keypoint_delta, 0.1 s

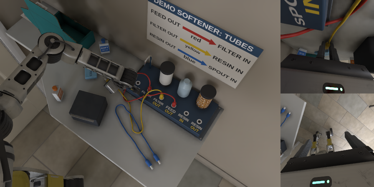R -42 736 -92, 0 100 0, 16 0 -99, 110. L -139 985 540, -43 82 36, -64 0 -77, 14. Base. Camera 1005, 0 90 44, 100 0 0

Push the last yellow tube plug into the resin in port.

R500500500 L501482495512501514495502490 B500500500
